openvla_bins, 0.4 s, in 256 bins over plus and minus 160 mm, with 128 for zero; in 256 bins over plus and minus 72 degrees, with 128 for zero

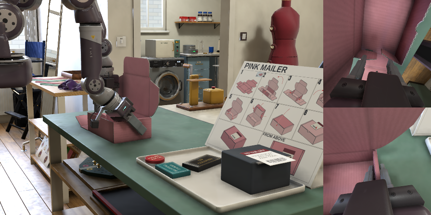R -74 75 1381, 64 66 39, 54 -3 -84, 20. L -207 2 1538, 2 99 17, -84 11 -53, 61. Base. Camera 357, 0 -98 -18

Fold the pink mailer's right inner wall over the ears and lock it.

128 129 129 128 129 129 96 128 128 128 128 128 128 166 128 128 128
